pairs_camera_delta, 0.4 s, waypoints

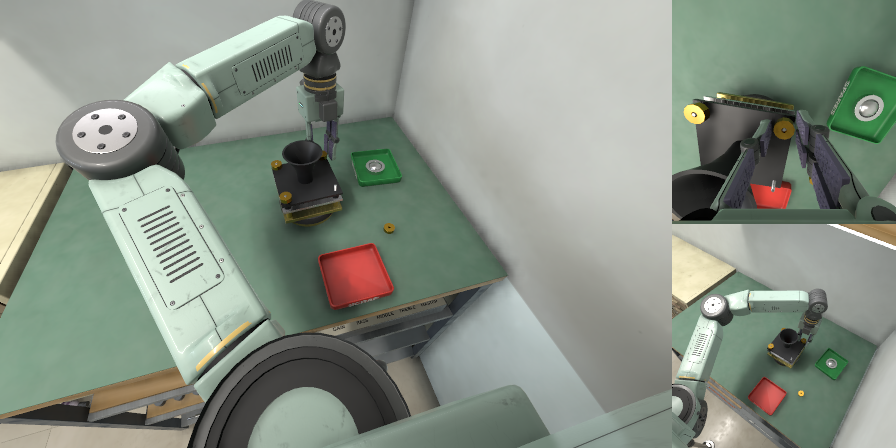R -34 -174 647, -2 65 76, 89 -33 31, 31. Base. Head -15 52. Camera 521, 0 -62 -79

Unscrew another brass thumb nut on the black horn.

position x=+0 y=+0 z=+0 rotation rx=-1.1 ry=+33.8 rz=+39.5 | base forward=+0 left=+0 turn_left=+0.0
